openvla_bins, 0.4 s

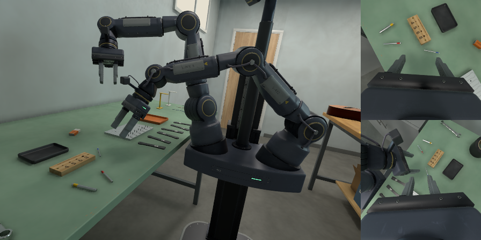R -261 -145 716, 10 96 -27, -95 1 -31, 35. L -208 31 673, -56 82 -9, -57 -31 77, 81. Camera 331, 11 -96 -26

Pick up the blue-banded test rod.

120 121 142 107 103 120 72 84 151 149 115 140 143 181
